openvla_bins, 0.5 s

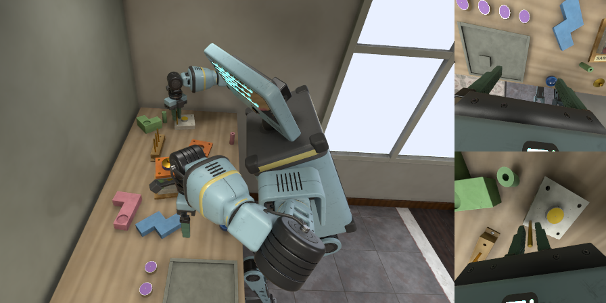R -269 -183 1480, -7 76 64, 68 -43 59, 21. L -108 184 799, -7 77 64, 5 -64 77, 110. Base. Camera 1717, 7 -77 -64

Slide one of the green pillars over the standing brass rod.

135 95 94 128 128 128 48 128 128 128 128 128 128 255 128 128 128
